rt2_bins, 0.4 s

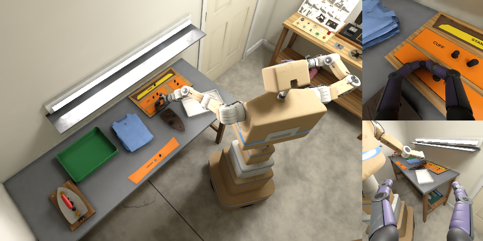R 368 -283 331, 9 98 -17, 99 -10 -4, 126, tips 0 -74 146, 0 74 147. L 486 635 39, 24 73 -64, 95 -31 1, 7, tips 0 12 145, 0 -11 146. Base. Camera -657 705 1684, 50 -12 -86, -23 -97 0

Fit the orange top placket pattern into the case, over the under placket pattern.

0 128 128 128 128 128 128 0 128 128 128 128 128 128 128 128 123 128 128 128 255 128 128 128 128 128 128 128 128 128
